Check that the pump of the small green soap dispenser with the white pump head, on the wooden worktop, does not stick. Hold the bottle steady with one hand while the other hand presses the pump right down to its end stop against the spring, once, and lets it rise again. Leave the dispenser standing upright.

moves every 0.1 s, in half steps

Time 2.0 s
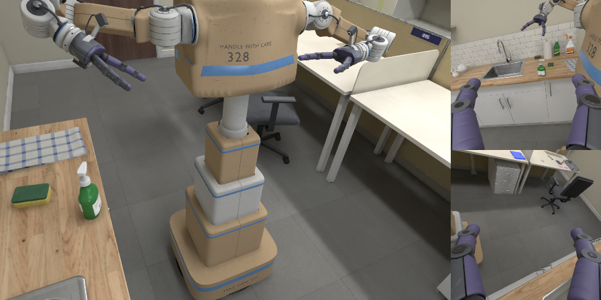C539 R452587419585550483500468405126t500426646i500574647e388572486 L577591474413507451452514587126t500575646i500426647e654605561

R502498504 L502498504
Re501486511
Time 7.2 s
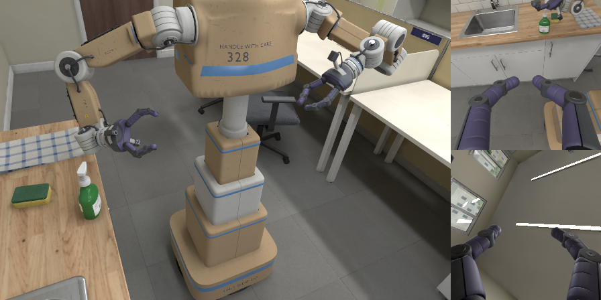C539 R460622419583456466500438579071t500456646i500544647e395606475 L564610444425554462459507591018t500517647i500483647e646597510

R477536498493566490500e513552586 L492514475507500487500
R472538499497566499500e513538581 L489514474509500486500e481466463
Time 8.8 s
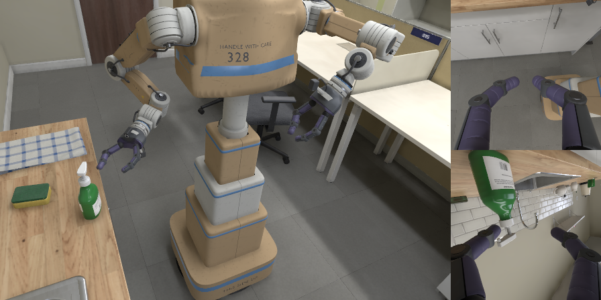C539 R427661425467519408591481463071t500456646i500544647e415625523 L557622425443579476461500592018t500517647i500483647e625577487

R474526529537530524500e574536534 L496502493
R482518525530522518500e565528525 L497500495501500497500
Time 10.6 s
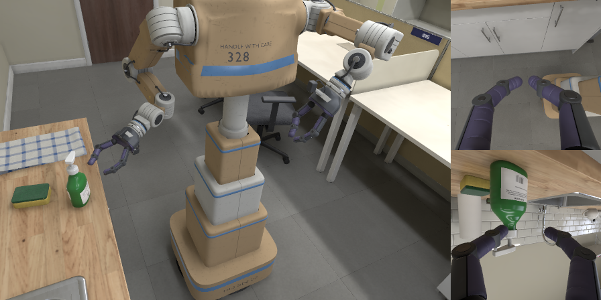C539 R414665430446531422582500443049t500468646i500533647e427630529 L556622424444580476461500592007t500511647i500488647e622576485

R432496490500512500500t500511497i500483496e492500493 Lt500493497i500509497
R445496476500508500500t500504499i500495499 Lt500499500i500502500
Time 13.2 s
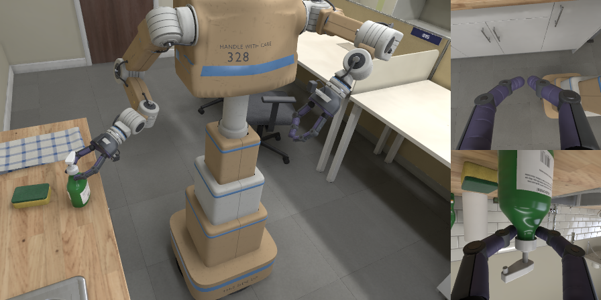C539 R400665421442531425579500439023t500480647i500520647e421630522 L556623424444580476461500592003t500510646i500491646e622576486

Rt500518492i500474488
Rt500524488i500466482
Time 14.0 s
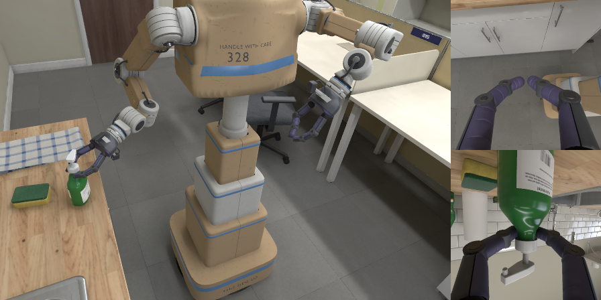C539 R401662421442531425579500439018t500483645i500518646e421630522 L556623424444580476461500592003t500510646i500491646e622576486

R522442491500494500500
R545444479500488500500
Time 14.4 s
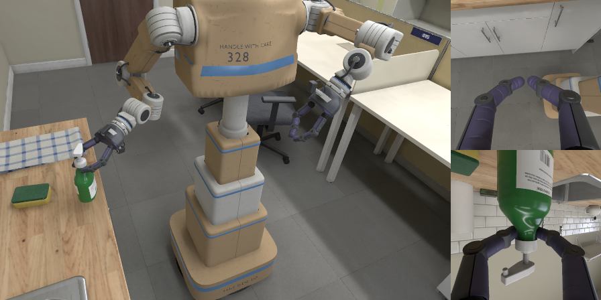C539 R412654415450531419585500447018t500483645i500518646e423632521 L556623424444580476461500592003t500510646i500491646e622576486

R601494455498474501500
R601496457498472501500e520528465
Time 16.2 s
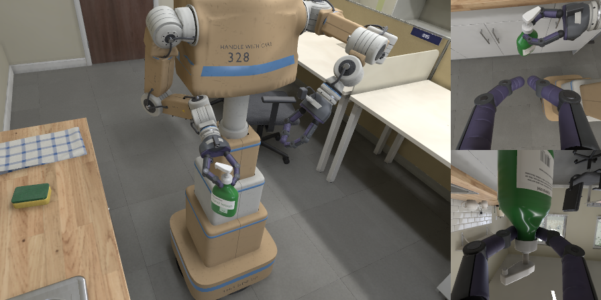C539 R513653408533531411594501535018t500483645i500518646e448648505 L549627421444580477461500592003t500510646i500490646e617577483

R594496539499474498500 L472516490
R589496537500476500500 L476512492
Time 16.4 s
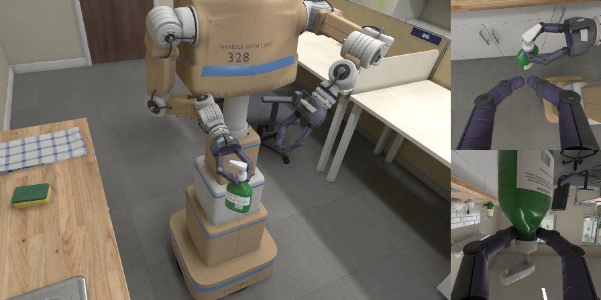C539 R523653412541531414590500543018t500483645i500518646e451649505 L547628420444580477461500592003t500510646i500490646e614578482

R567496529500482500500 L482508496
R547496521500488500500 L487506497
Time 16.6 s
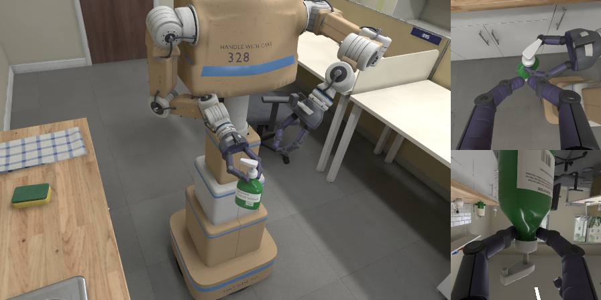C539 R530653414546531417588501548018t500483645i500518646e454649504 L545629419444580476461500592003t500510646i500490646e612578481

R522496511
R507498505500496500500
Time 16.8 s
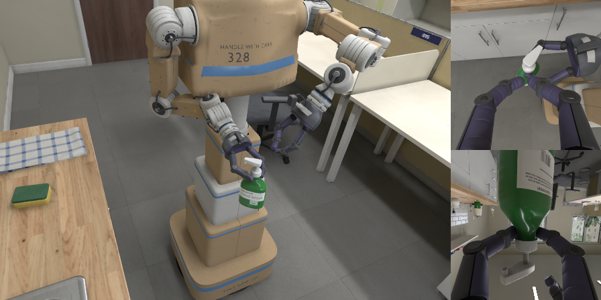C539 R532653415547531417587500550018t500483645i500518646e456649504 L544630419444580476461500592003t500510646i500490646e611578481

hold
R499496503
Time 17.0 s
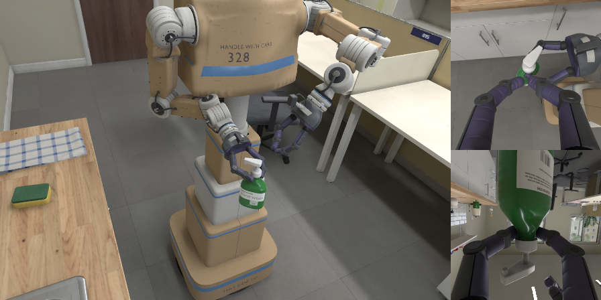C539 R532654415548531418586501550018t500483645i500518646e455649504 L544630419444580476461500592003t500510646i500490646e611578481

L496498502
L481500498
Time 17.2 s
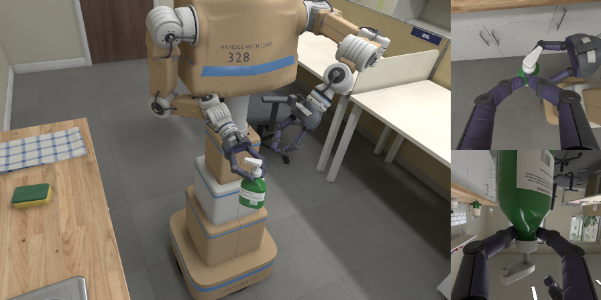C539 R532653415548531418586501550018t500483645i500518646e455649504 L544630418444580476461500592003t500510646i500490646e611578481

L465504493
L450512490
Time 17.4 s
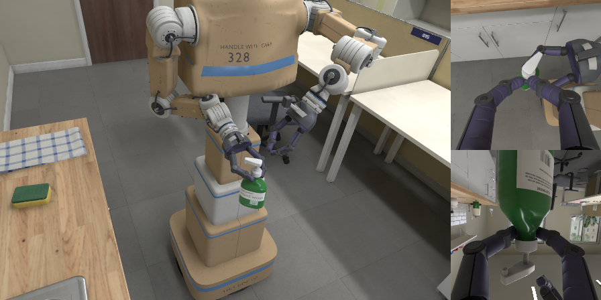C539 R532653415548531418586500550018t500483645i500518646e455649504 L540631417444580476461500592003t500510646i500490646e608578480

L446520487
L462526492
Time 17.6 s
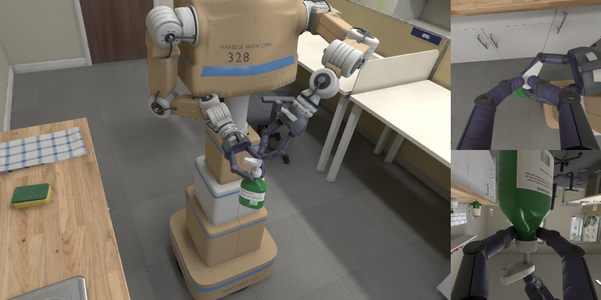C539 R532653415548531418586500550018t500483645i500518646e455649504 L535633416444580477461500592003t500510646i500490646e602579478

R499496503 L486532498
R502494504 L499530503
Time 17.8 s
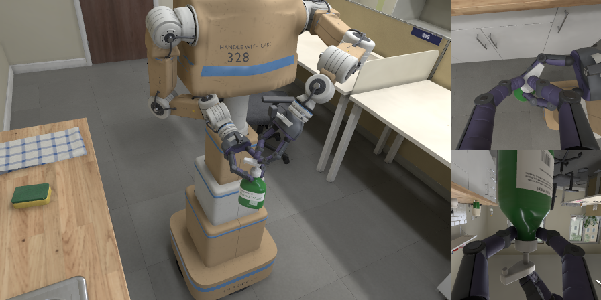C539 R532653415548531418586500550018t500483645i500518646e455649504 L533636415444580477461500592003t500510646i500490646e600581478

R502492504 L503526505
R502488504 L503524505
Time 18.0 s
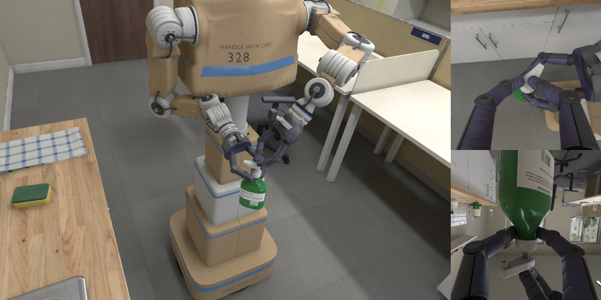C539 R532654415548531418586500550018t500483645i500518646e455649504 L533639415444579476461500592003t500510646i500491646e600582478

R499486503 L502526504
R499484503 L502526504
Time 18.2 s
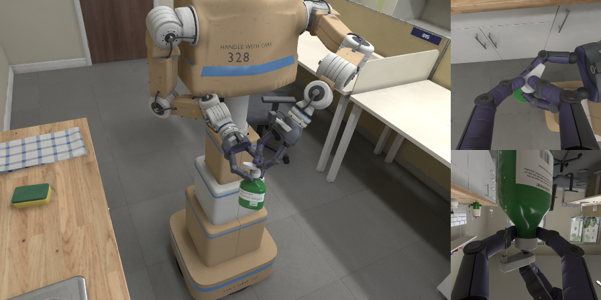C539 R532654415548532418586500550017t500483645i500517646e455649504 L533640415444579476461500592003t500511646i500492646e600584478

L503526505t500499500
R502482504 L505524504i500498502
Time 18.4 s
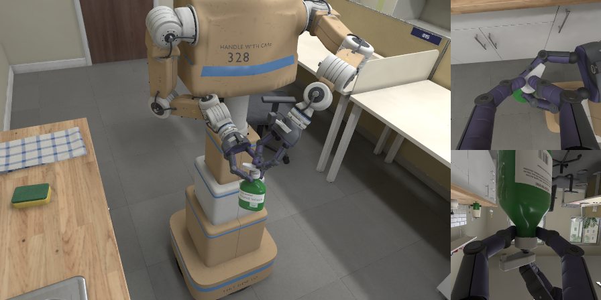C539 R531654415548532418586500550017t500483645i500517646e455649504 L533641415443579476461500592003t500511646i500492645e600584478

L505522504i500498501
Lt500495498i500503499
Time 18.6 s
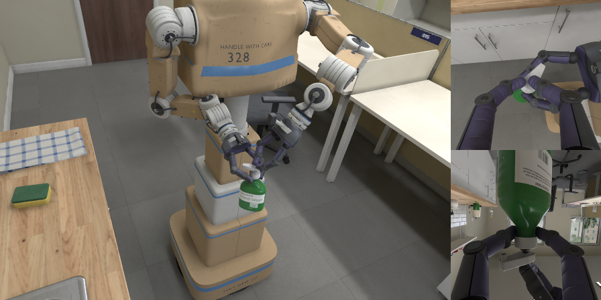C539 R532654415548532418586500550017t500483645i500517646e455649503 L533642415443579476461500592002t500511646i500493645e600585478

Lt500494497i500505498
Lt500494498i500505499
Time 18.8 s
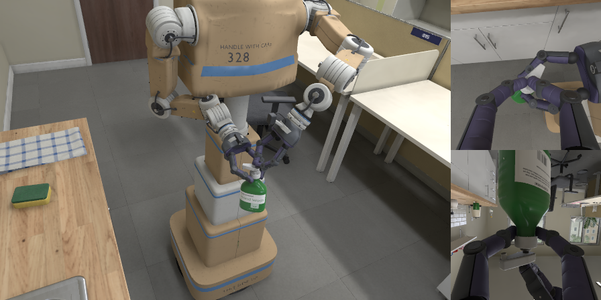C539 R532654415548532418586500551017t500483645i500517646e455649503 L533642415443579476462500592000t500509645i500496643e600585478

Lt500494498i500505498
Lt500493498i500506498
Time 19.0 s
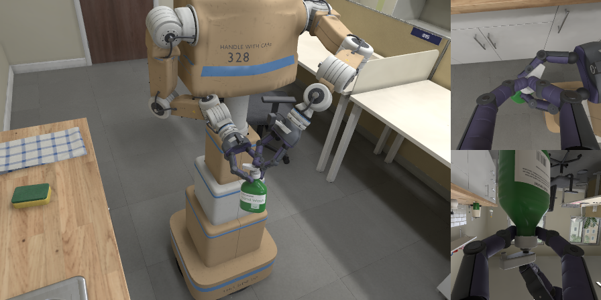C539 R532654415548532418586501550017t500483645i500517646e455649503 L532642415443579477462500592000t500509645i500497643e600585478

L506514504t500493498i500505498
R499482507 L506502504t500497499i500501500
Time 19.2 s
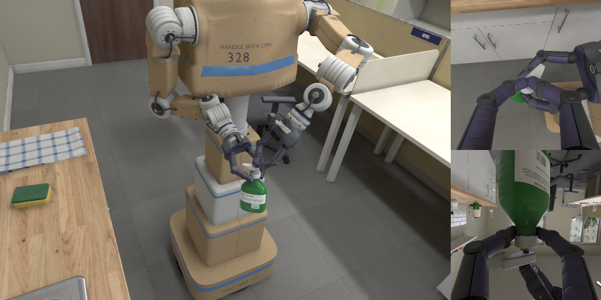C539 R532654415548532418586501550017t500483645i500517646e455649503 L533642415443579477462500592000t500509645i500497643e600585478

R499486507 L506488504t500502500i500493502
R498492505 L504472503t500505501i500489503
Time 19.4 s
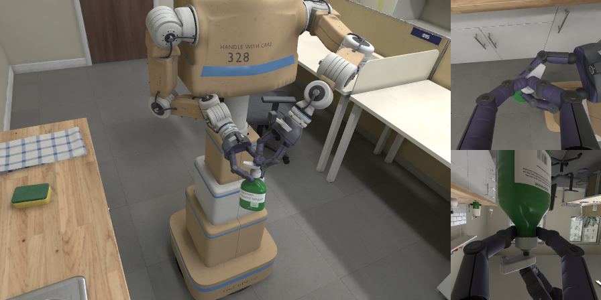C539 R532653415548531418586501551017t500483645i500517646e455649504 L533640415444579476461500592000t500510644i500495643e600584478

R500496504 L505456504t500506502
L514436509t500506502i500489504e511456499
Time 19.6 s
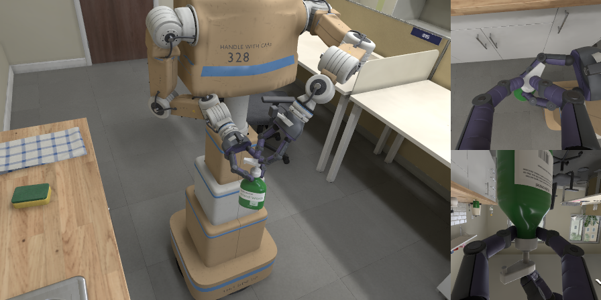C539 R532653415548530418586500550017t500483645i500517646e455649504 L533635415444580476461500592009t500514646i500488646e600581478

R495500503502502499500e499500498 L527422513t500503501e525450505
R478498496500506500500 L555430524t500501500i500498501
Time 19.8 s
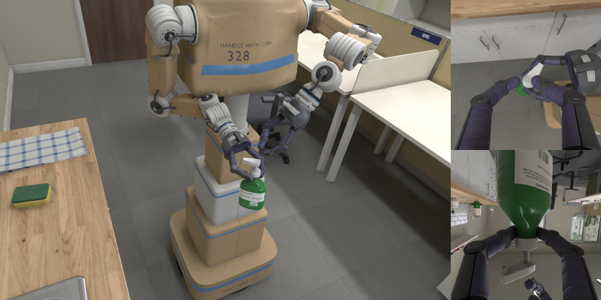C539 R531654415547531417587500550017t500483645i500517646e454648504 L537627416445580476461501592015t500516646i500484647e603576478

R454500485501512502500 L576454535502500499500t500499500i500501500
R431496475500518500500 L583462534
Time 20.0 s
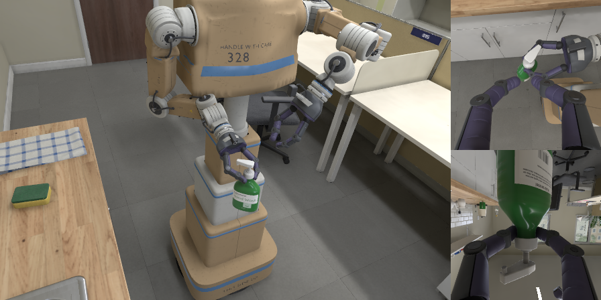C539 R525653412543531415589500545017t500483645i500517646e453649504 L545623420445580476461501592014t500515646i500485647e611574480

R412496469500524500500 L572472530e565484525
R399496466500526500500 L555480524e550478524
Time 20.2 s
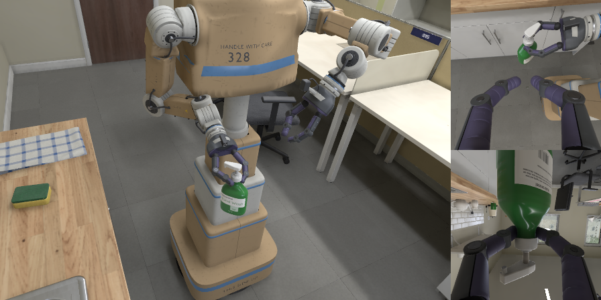C539 R518653409537531413592500539017t500483645i500517646e450649504 L551621422445580476460500592013t500515646i500485647e618573483

R393496467500528500500 L536484517
R392496470498530501500 L517492511
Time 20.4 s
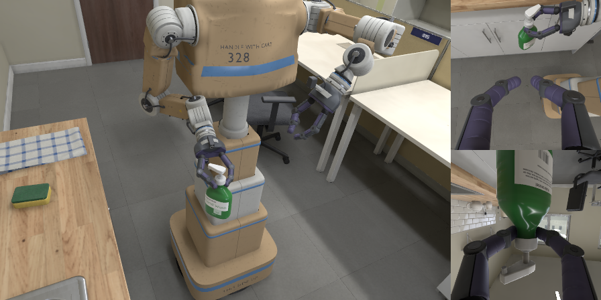C539 R504653405527531409596500528017t500483645i500517646e446648504 L556619424445580476461500592013t500515646i500485647e621571485

R391496473498530501500
R388496479500530500500
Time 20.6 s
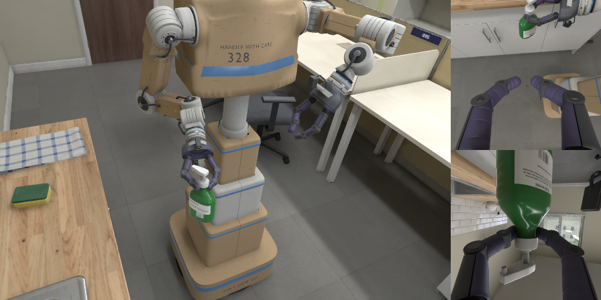C539 R492653402517531406598500518017t500483645i500517646e443647505 L556619424445580476461500592013t500515646i500485647e622571486

R387496486500530500500
R391496493500530500500
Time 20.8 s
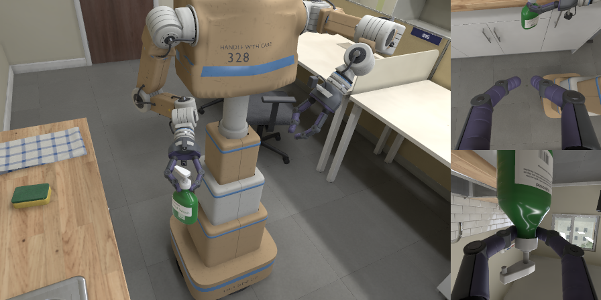C539 R480653400507531405600500507017t500483645i500517646e440646506 L556619424445580476461500592013t500515646i500485647e622571486

R389496499500532500500
R390496505498532501500 L502496504
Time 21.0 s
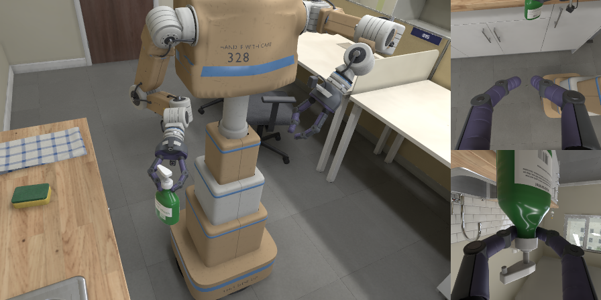C539 R471653400499531405600499499017t500483645i500517646e437645507 L556619424445580476461500592013t500515646i500485647e622571486

R390496509498532501500
R389496516500530500500e475484513
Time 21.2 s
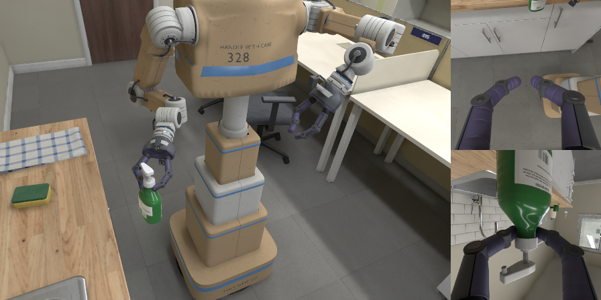C539 R456653400486531406599500485017t500483645i500517646e435644509 L556619424445580477461500592013t500515646i500485647e622571486

R390496523501530502500e473484514
R393494528501530502500
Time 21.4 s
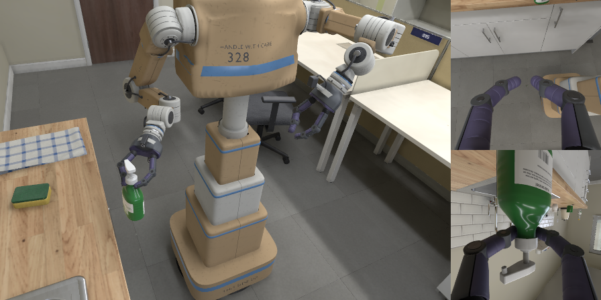C539 R444653403477531408597500475017t500483645i500517646e431641511 L556619424445580477461500592013t500515646i500485647e622571486

R396494533500530500500
R394496539498530501500 L502498504
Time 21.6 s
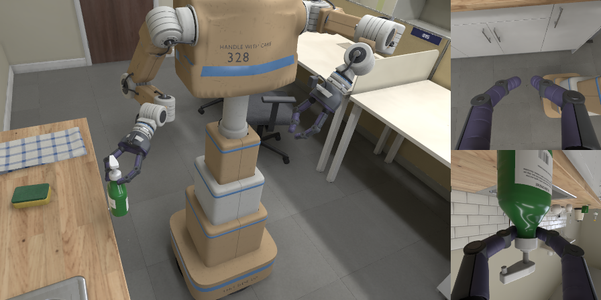C539 R433653406467531411594500465017t500483645i500517646e428639514 L556619424445580477461500592013t500515646i500485647e622571486

R397496544498530501500
R399496549500530500500
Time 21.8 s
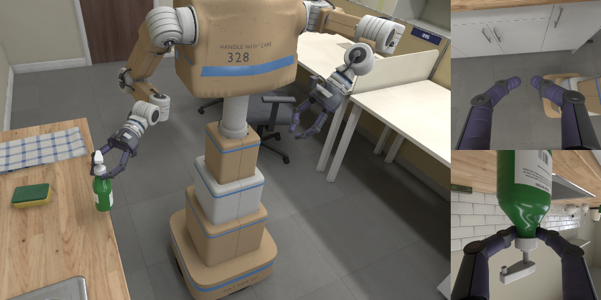C539 R422653410458531415590500456017t500483645i500517646e425636517 L556619424445580477461500592013t500515646i500485647e622571486

R403496552500528500500
R403502552500528500500
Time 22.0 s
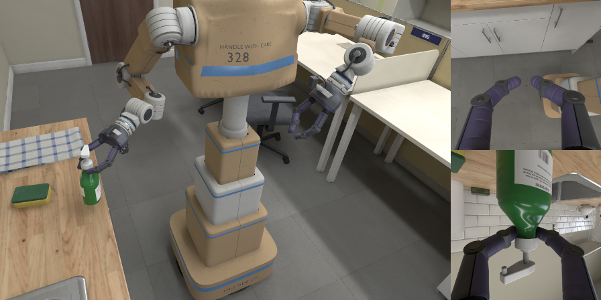C539 R411653416450531419585500447017t500483645i500517646e423633520 L556619424445580477461500592013t500515646i500485647e622571486

R414510547501526502500
R445532533501518502500
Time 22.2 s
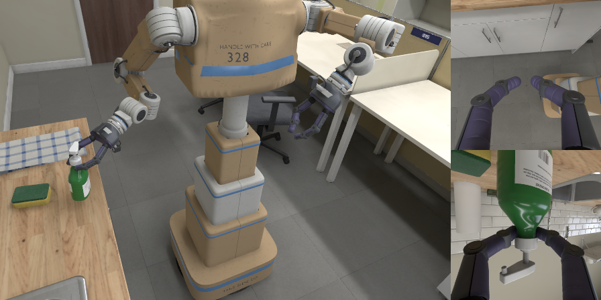C539 R402655420443531424580500440017t500483645i500517646e421630522 L556619424445580477461500592013t500515646i500485647e622571486

R473550518e496498497
R495546507
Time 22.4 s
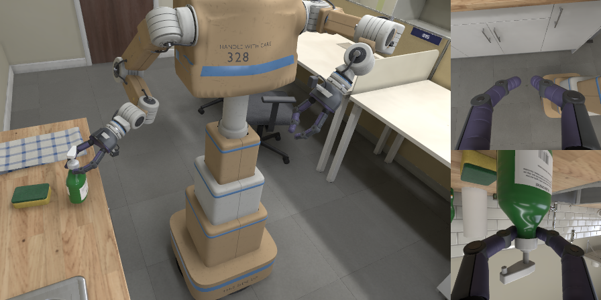C539 R401660421442531425579500439017t500483645i500517646e420630523 L556619424445580477461500592013t500515646i500485647e622571486

R500530504
R502514504
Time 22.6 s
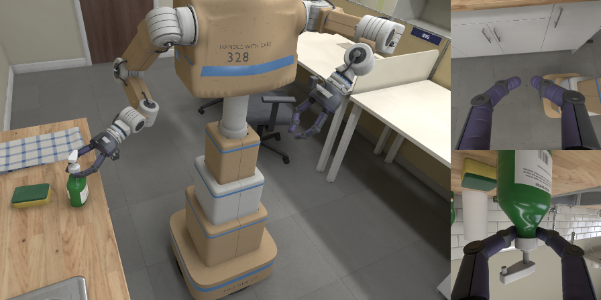C539 R400664421442531425579500439017t500483645i500517646e420630522 L556619424445580477461500592013t500515646i500485647e622571486

R502502504
hold
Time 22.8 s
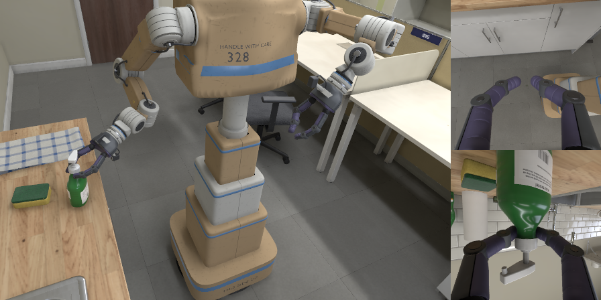C539 R400664421442531425579500439017t500483645i500517646e420630522 L556619424445580476461500592013t500515646i500485647e622571486

hold
hold
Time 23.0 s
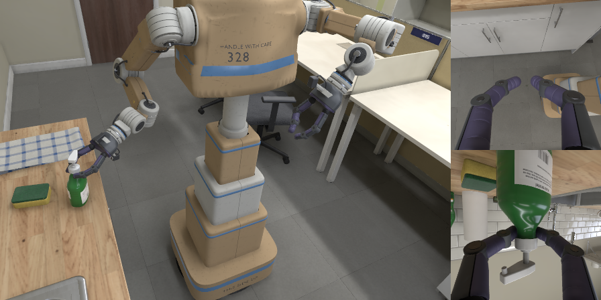C539 R400664421442531425579500439017t500483645i500517646e420630522 L556619424445580477461500592013t500515646i500485647e622571486

hold
hold
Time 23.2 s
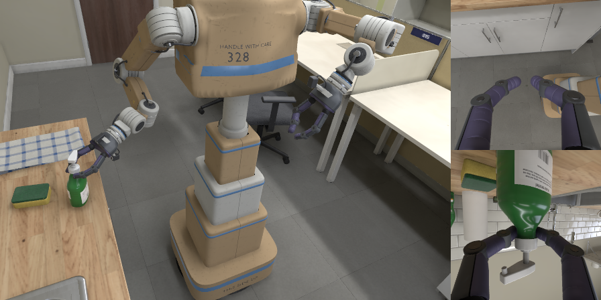C539 R400664421442531425579500439017t500483645i500517646e420630522 L556619424445580477461500592013t500515646i500485647e622571486

Rt500517492i500474488 Lt500504500i500496500
Rt500507498i500489497 Lt500514500i500487500
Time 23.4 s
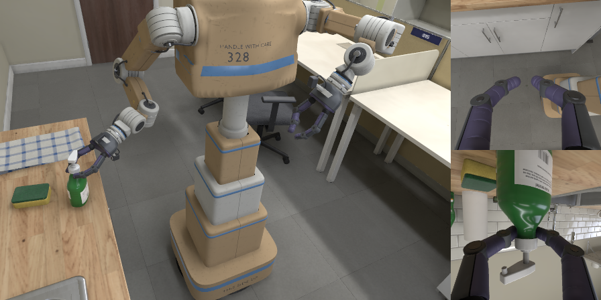C539 R400664421442531425579500439017t500483645i500517646e420630522 L556619424445580477461500592017t500517646i500484647e622571486

Rt500499500i500501500
R502500504t500497500i500503500
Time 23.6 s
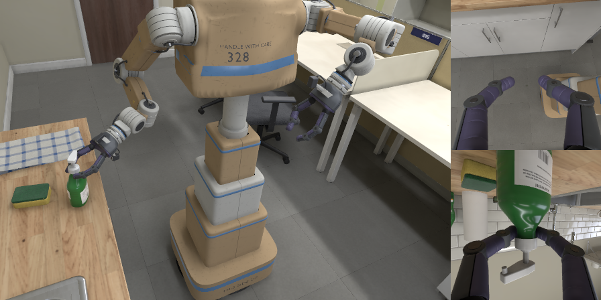C539 R400664421442531425579500439019t500482646i500518646e420630522 L556619424445580477461500592033t500526646i500476647e622571486

Rt500496500i500504500
Rt500484500i500515500
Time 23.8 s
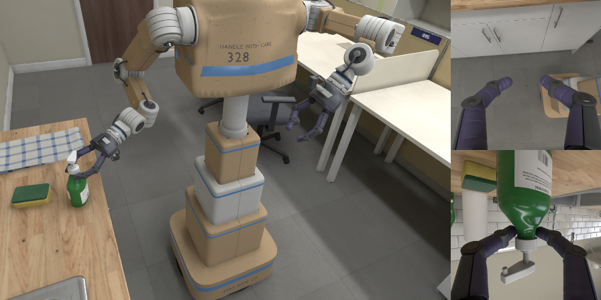C539 R400664421442531425579500439026t500478646i500521646e420630522 L556619424445580477461500592039t500529646i500473647e622571486

Rt500480500i500520500
Rt500485500i500515500
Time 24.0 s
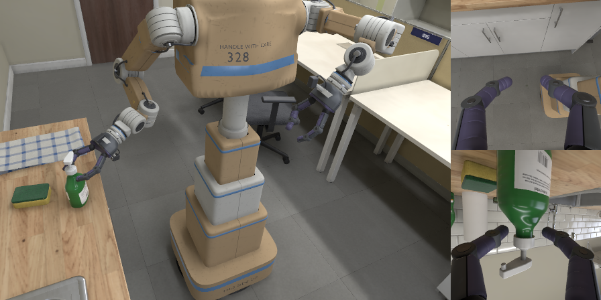C539 R401664421442531425579500439053t500464646i500534647e420630522 L556619424445580477461500592040t500529646i500473647e622571486

Rt500494500
Ri500502500
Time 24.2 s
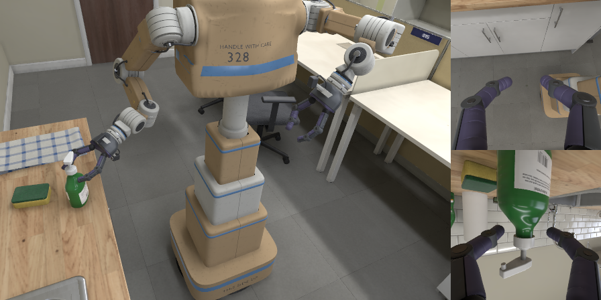C539 R401664421442531425579500439059t500461646i500538646e420630522 L556619424445580477461500592040t500529646i500473647e622571486

R502496504
R510496515
